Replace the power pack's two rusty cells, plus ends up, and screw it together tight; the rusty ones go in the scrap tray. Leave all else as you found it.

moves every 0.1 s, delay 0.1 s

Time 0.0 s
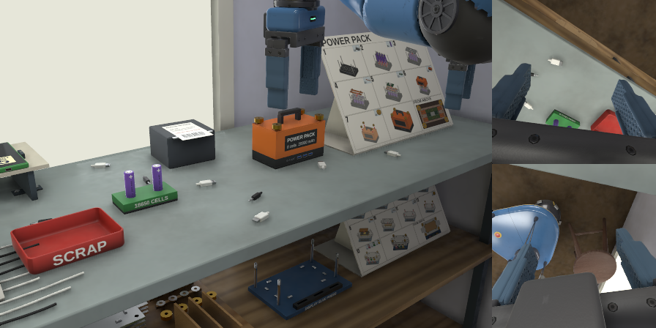C521 R603561489500600500551500586094e627527417 L518546433500600500448500414094e551509363

hold
B501499499
B505497495
R500500500 B510494491
B515492486
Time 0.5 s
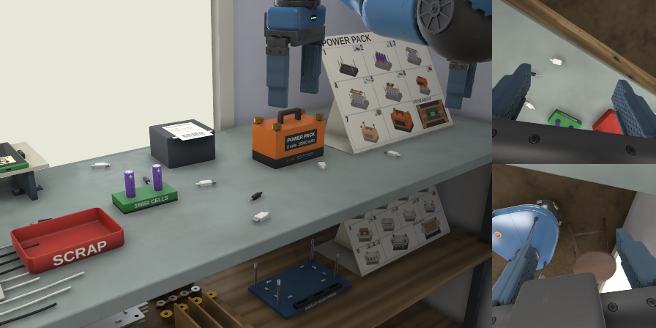C521 R604561490500600501553500585094e627527419 L518546436500600500447500415094e550509367

L499501503 B519489482
B523486478
B526484475
B529483472
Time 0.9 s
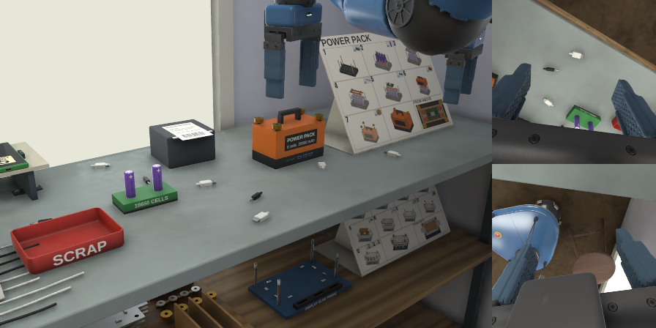C521 R608561502500600500558500581094e627527428 L519546454500600500441500419094e546509381

B531481470
B533480468
B534479467
B534479467
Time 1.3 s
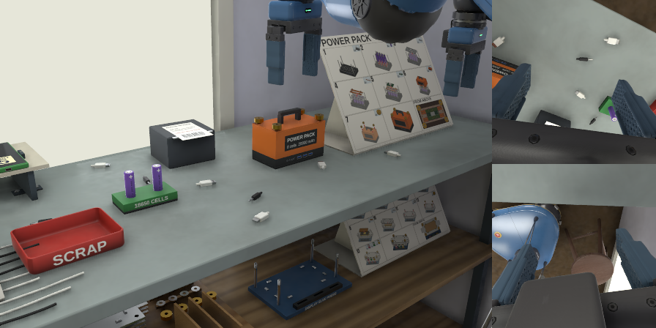C521 R615561518500600500566500575094e627527443 L522546478500600500434500425094e542509404

B534479467
B533480467
B532481469
B529483472
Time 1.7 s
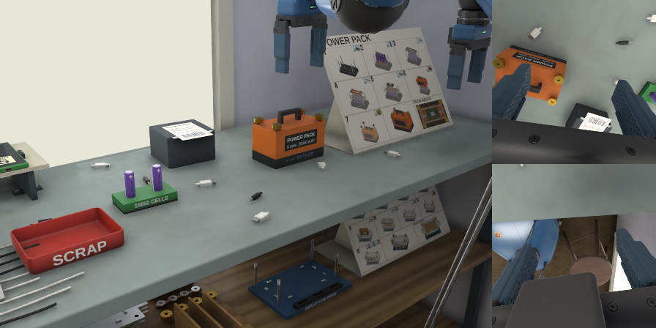C521 R625561534500600500573500568094e629527457 L528547504500600500426500432094e541509427

B526484474
B523486477
B520488481
B516491486
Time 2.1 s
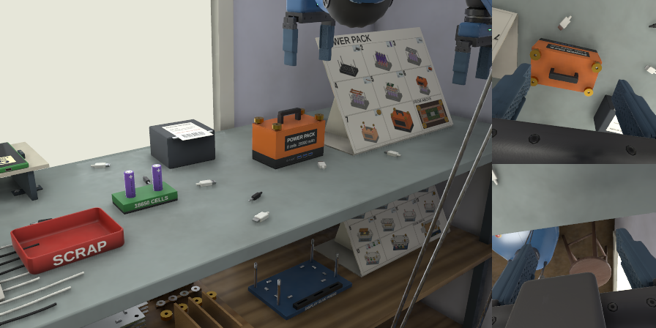C521 R633561544500600500578500563094e631527467 L534547521500600500422500438094e541509444

B511494490
B506497494
hold
hold
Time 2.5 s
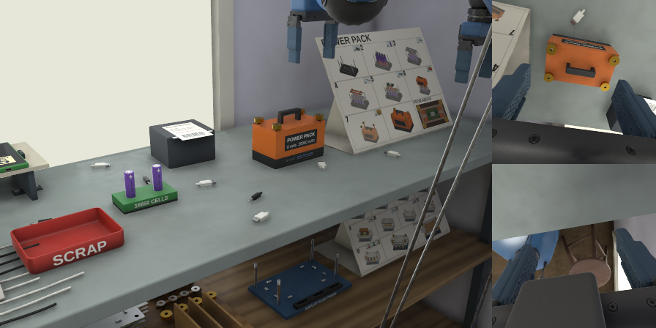C521 R635562547500600500579500561094e631527471 L536547526500600500420500439094e541509449

hold
hold
hold
hold
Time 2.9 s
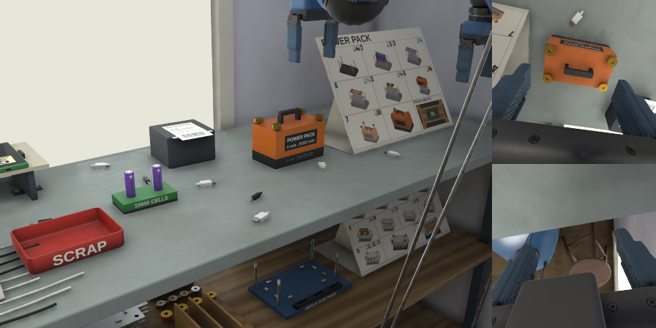C521 R635561546500600500579500561094e631527470 L536546525500600500421500439094e541509449

hold
hold
hold
L496503499500511500500
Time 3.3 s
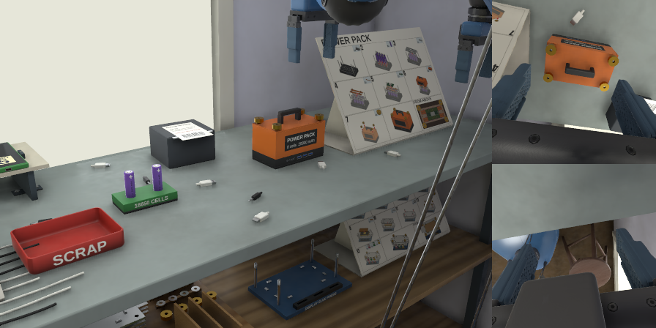C521 R635561547500600500579500561094e631527470 L536546526500600500421500439094e541509449

L491509499500524500500
L486514500500536500500
L483517500500546500500
L482519500500550500500
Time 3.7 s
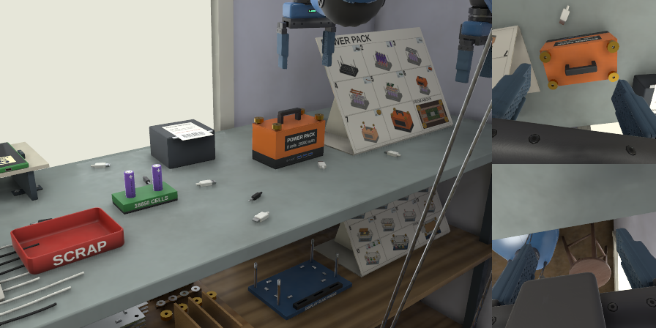C521 R635561546500600500579500561094e631527470 L530552526500600500401500488094e539509448

L481519499500551500500
L481518499500551500500
L483517499500548500500
L487514499501539500500
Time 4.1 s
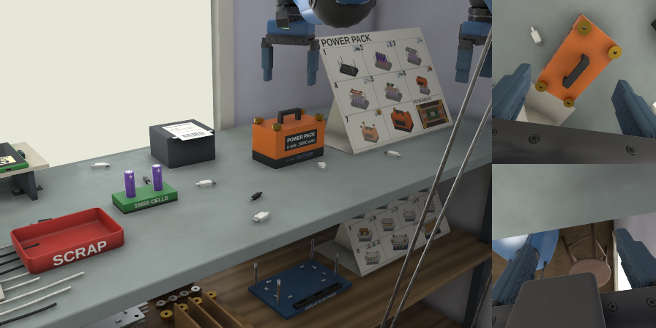C521 R635561546500600500579500561094e631527470 L522561525500600499420501560094e536509447

L490509500501527500500
L495505500500514500500
L499501500
hold
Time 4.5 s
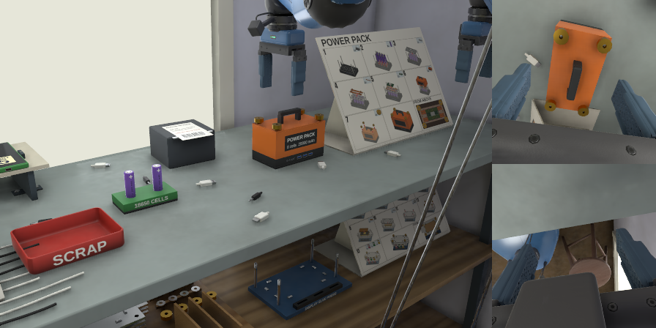C521 R635561546500600500579500561094e631527470 L519564525501600500438500579094e534509447

L500499499500500501500
hold
hold
L502496502500500500460
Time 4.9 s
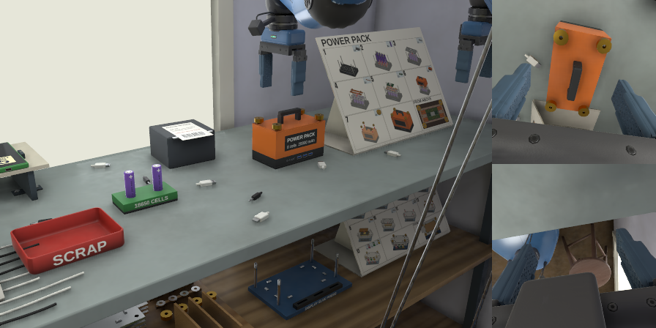C521 R635561546500600500579500561094e631527470 L519563525500600500438500579094e535510447

L505493506500500500460
L510501512500501500460
L513512515
L510517512500501500500
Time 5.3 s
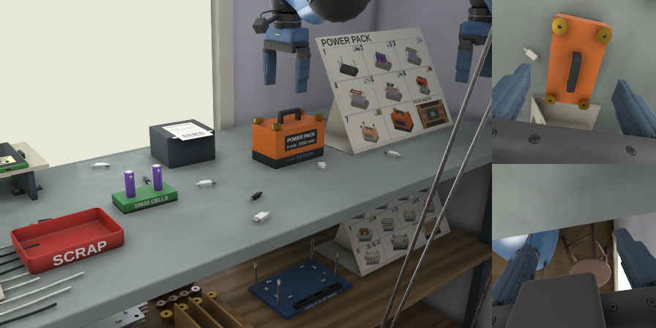C521 R635561546500600500579500561094e631527470 L523565530500600500439500579083e536506451

L505516507501501499460
L503512503501500499472
L502507500
L502503499
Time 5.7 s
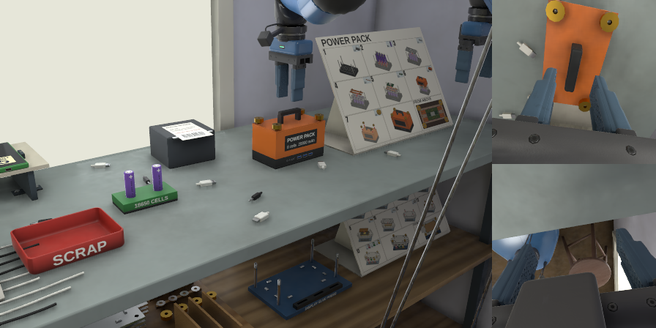C521 R635561547500600500579500561094e631527470 L525570532501600500440500580041e536505453

hold
hold
hold
L499508500500500501500
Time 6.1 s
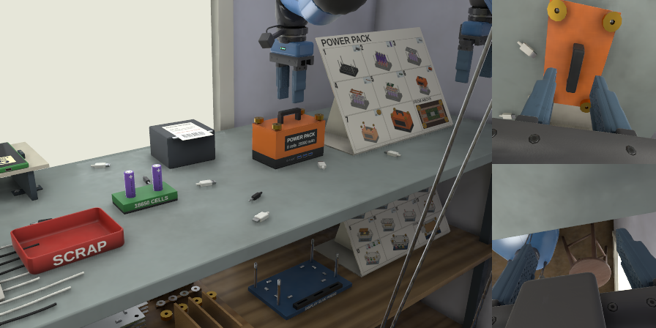C521 R635561546500600500579500561094e631527470 L525570532501600500440500580041e536505453

L499516500
L500519500
L500519500
L500515500
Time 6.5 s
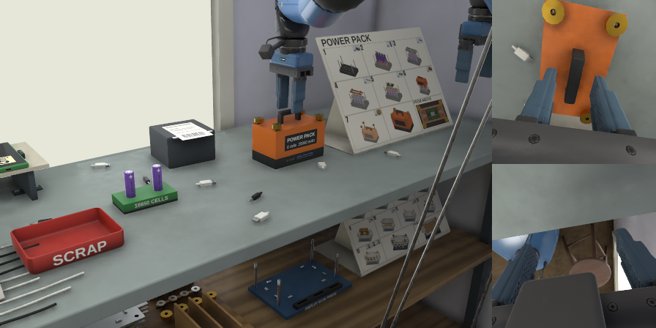C521 R635561546500600500579500561094e631527470 L525579532500600500440500580041e536503454

L500510500
L500505500
hold
L500500499
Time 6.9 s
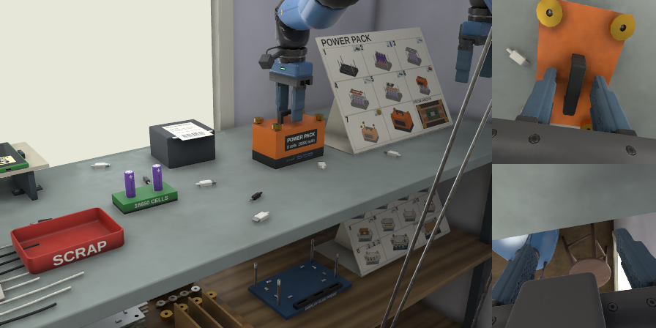C521 R635561546500600500579500561094e631527470 L525581532500600500440500580041e536503455

hold
L500500500500500500460
hold
hold
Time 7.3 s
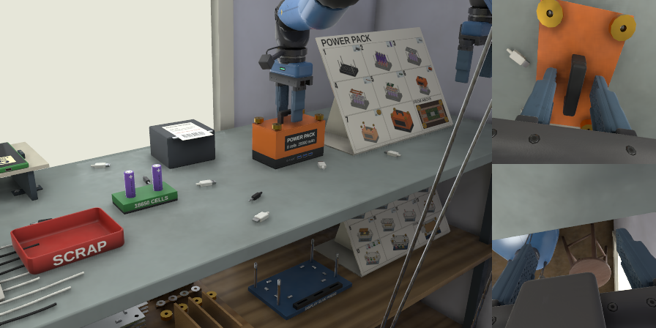C521 R635561546500600500579500561094e631527470 L525582532500600500440500580041e536503455

hold
hold
hold
hold
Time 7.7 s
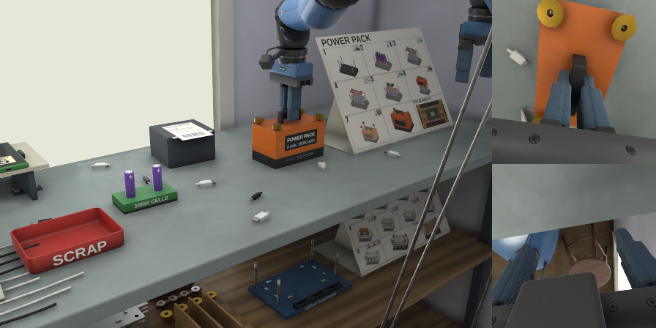C521 R635561546500600500579500561094e631527470 L525582532500600500439500580013e536503455

hold
L500498499
L500489498500501500500
L501480493500503500500
L504477479500508500500
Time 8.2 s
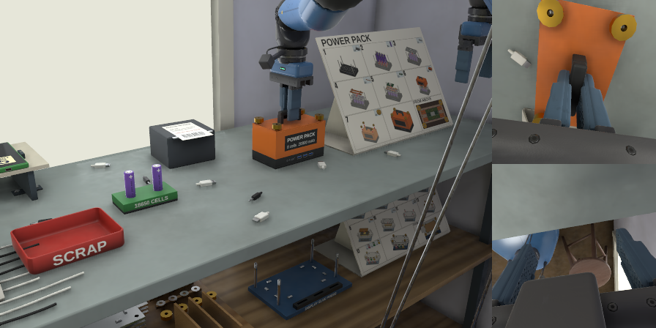C521 R635562547500600500579500561094e631527470 L525580531500600499441500580013e537506452

L508480461500513500500
L510488448500517500500
L510493444501519500500
L510497442500520500500
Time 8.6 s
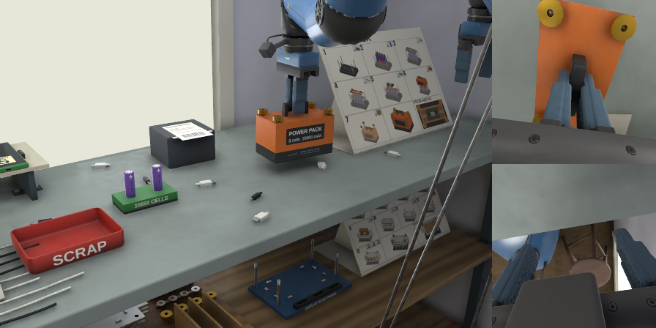C521 R635561547500600500579500561094e631527470 L528574513500600500459500591013e540520430

L510499447500519500500
L508506460500515500500
L505513475500509500500
L503514489500504500500
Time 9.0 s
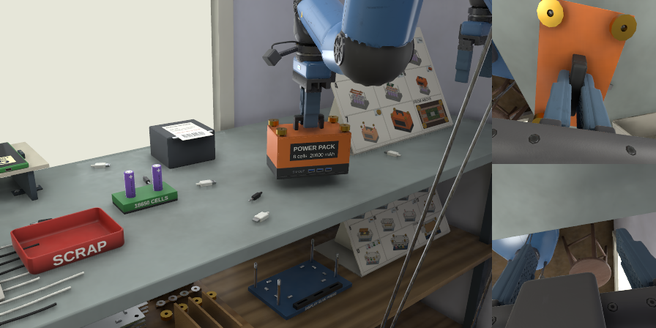C521 R635561546500600500579500561094e631527470 L532576492500600500484500599013e543526412

L501510496
L500503500
L500499500
hold
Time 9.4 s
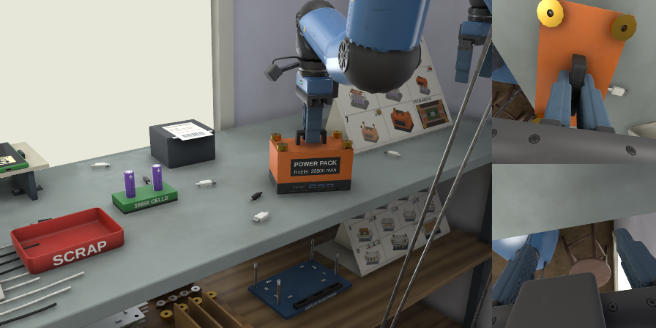C521 R635561547500600500579500561094e631527470 L533581490500600500486500599013e543526411

L501496499
L501499499500500500519
hold
hold
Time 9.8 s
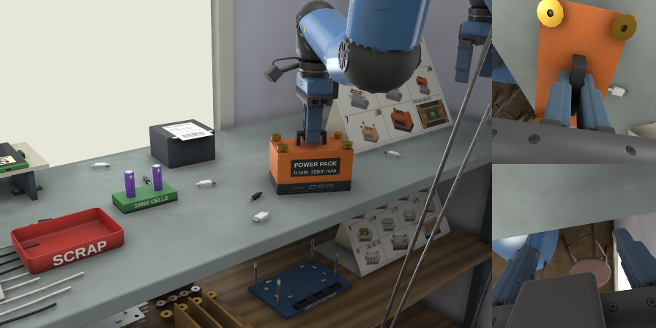C521 R635561546500600500579500561094e631527470 L533582490500600500486500599013e543526411

hold
hold
hold
L500498499500501500500
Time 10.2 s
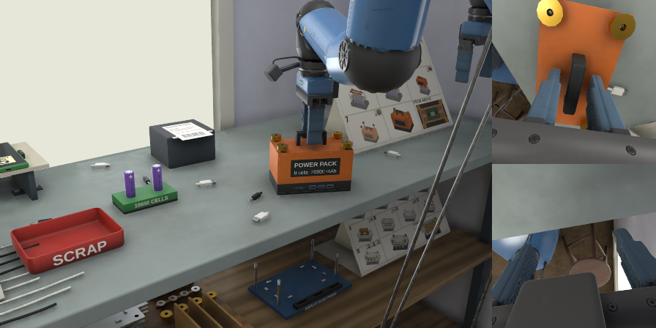C521 R635561546500600500579500561094e631527470 L533581490500600500486500599032e543526411

L501489499500502500500
L502480499500505500500
L507478498500518500500
L512481496499532500500
